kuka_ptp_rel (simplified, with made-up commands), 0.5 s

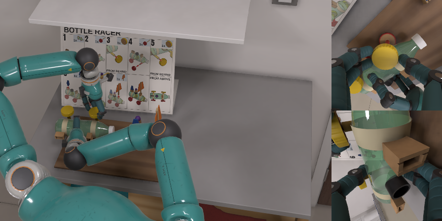R joints 137 1 -95 93 -149 74 117, 434 324 62, 74 52 -42, -41 -14 -90, 53, tips 0 -37 145, 12 33 146, -12 33 147. L joints 147 85 -106 108 -69 86 -70, 492 279 117, 2 3 -100, -48 -88 -4, 40, tips 0 27 144, 12 -30 147, -12 -30 147. Torso joints 345. Camera -494 -503 1362, 62 32 -71, 43 -90 -3

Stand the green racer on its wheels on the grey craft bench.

R: PTP_REL {A1 1.55, A2 7.01, A3 3.60, A4 8.41, A5 5.61, A6 -0.58, A7 0.13}
R: GRIP(37.9)
L: PTP_REL {A1 4.27, A2 -1.53, A3 0.88, A4 -3.69, A5 3.59, A6 3.51, A7 -5.15}
L: GRIP(54.5)
L: SET_thumb({thumb_x 0.0, thumb_y 8.3, thumb_z 1.3})
L: SET_index({index_x 0.0, index_y -4.8, index_z 0.0})
L: SET_middle({middle_x 0.0, middle_y -3.7, middle_z 0.0})
SET_torso({t1 0.8})
